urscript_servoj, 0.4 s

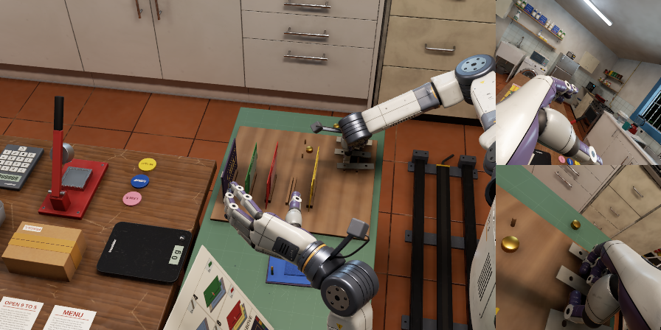R joints 36 82 -62 100 42 -82 119, 414 -590 12, 1 -1 -100, 0 -100 1, 16, tips 17 25 106, 17 69 107, 6 43 74, -10 40 66, -22 39 60. L joints 45 14 -18 131 26 -66 88, 531 30 487, 38 -92 -10, -88 -33 -34, 96, tips 15 12 123, 21 -106 124, 4 -106 125, -13 -107 122, -28 -104 102. Torso joints 689. Base. Camera 378 761 1304, 17 -69 -71, -98 -20 -4
servoj([0.6307, 1.4241, -1.0887, 1.7397, 0.7385, -1.4238, 2.0846]) # right
rq_move(213) # right
set_thumb([0.017, 0.025, 0.106]) # right
set_index([0.017, 0.069, 0.107]) # right
set_middle([0.006, 0.043, 0.074]) # right
set_ring([-0.010, 0.040, 0.066]) # right
set_little([-0.022, 0.039, 0.060]) # right
servoj([0.7840, 0.2488, -0.3214, 2.2846, 0.4471, -1.1520, 1.5300]) # left
rq_move(0) # left
set_thumb([0.015, 0.012, 0.123]) # left
set_index([0.021, -0.106, 0.124]) # left
set_middle([0.004, -0.106, 0.125]) # left
set_ring([-0.013, -0.107, 0.122]) # left
set_little([-0.028, -0.104, 0.102]) # left
set_torso([0.689])
set_base([0.000, 0.000, 0.0000])

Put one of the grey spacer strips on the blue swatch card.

servoj([0.6290, 1.4199, -1.0911, 1.7342, 0.7382, -1.4202, 2.0821]) # right
rq_move(235) # right
set_thumb([0.017, 0.030, 0.107]) # right
set_index([0.018, 0.061, 0.108]) # right
set_middle([0.006, 0.043, 0.075]) # right
set_little([-0.021, 0.039, 0.060]) # right
servoj([0.7859, 0.2470, -0.3234, 2.2824, 0.4455, -1.1525, 1.5300]) # left
set_base([0.000, 0.000, -0.0002])
